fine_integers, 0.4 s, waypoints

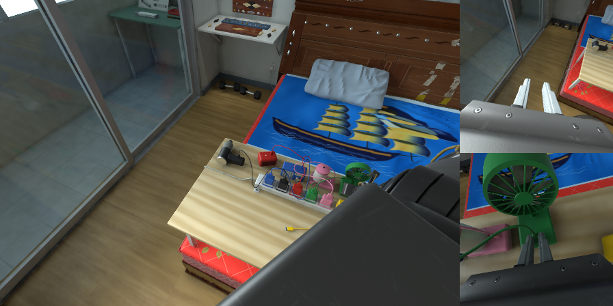R 234 -754 801, 33 -54 -78, -85 -53 0, 11. L 573 327 1147, 65 -44 -62, -66 -72 -19, 25. Base. Head -35 48. Camera 115 -45 1601, 55 -38 -74, -57 -82 0
23424,-75405,80135,23489,-13093,8314,1096,57309,32696,114726,24690,-10911,12895,2547,0,0,0,-6106,8365

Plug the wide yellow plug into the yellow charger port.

23404,-75289,80282,23480,-13100,8322,2596,57312,32715,114706,24679,-10941,12918,2547,-6,-7,0,-6101,8365
